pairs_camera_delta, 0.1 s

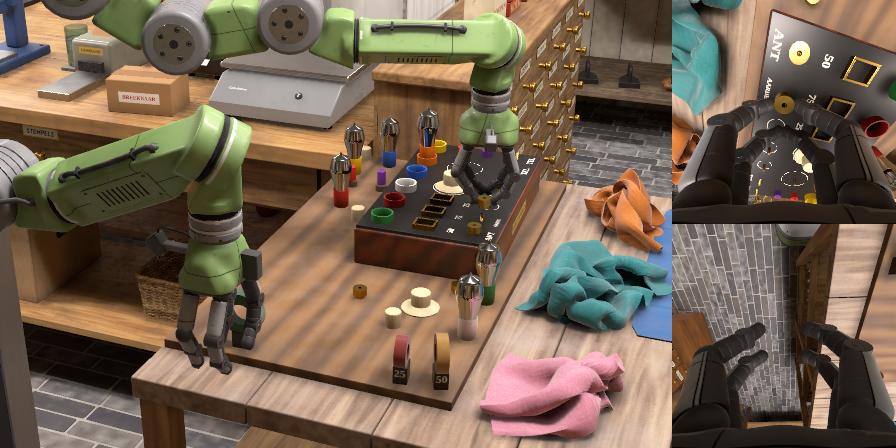R -133 146 1257, 0 90 43, 38 -40 84, 40, tips 18 -28 146, 18 28 146, -18 28 146, -18 -28 146. L 240 -52 1724, 1 87 49, -99 -5 10, 16, tips 18 16 146, 18 -16 146, -18 -7 146, -18 4 146. Base. Camera 821, 0 -90 -43

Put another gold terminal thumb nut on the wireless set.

R: position x=+0 y=+0 z=+0 grip=+1 thumb thumb_x=+0 thumb_y=+0 thumb_z=+0 index index_x=+0 index_y=+0 index_z=+0 middle middle_x=+0 middle_y=+0 middle_z=+0 ring ring_x=+0 ring_y=+0 ring_z=+0 | L: position x=+0 y=+4 z=+3 rotation rx=-0.1 ry=+0.2 rz=-0.2 grip=-15 thumb thumb_x=+0 thumb_y=-5 thumb_z=-2 index index_x=+1 index_y=+7 index_z=-2 middle middle_x=+0 middle_y=+9 middle_z=-4 ring ring_x=+0 ring_y=-9 ring_z=-4 | base forward=+0 left=+0 turn_left=+0.0
